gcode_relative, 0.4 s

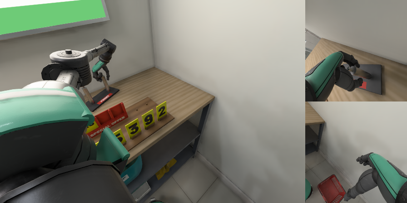R 248 -292 387, 0 0 -100, 99 17 0, 96, tips 15 -12 123, 21 106 124, 4 106 125, -13 107 122, -28 104 102. L 312 808 115, 2 0 -100, 78 -63 2, 31, tips 15 -24 124, 24 -69 125, 7 -70 126, -10 -40 66, -22 -39 60. Base. Head 48 36. Camera 115 65 478, 46 60 -65, 74 -67 -10

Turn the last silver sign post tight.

T2 G91 G1 X0.0 Y0.0 Z0.0 A0.0 B0.0 C0.0 S14.3
T2 M100 (thumb) 0.0 -9.1 0.1
T2 M100 (index) -0.6 8.9 0.0
T2 M100 (middle) 0.0 9.3 0.5
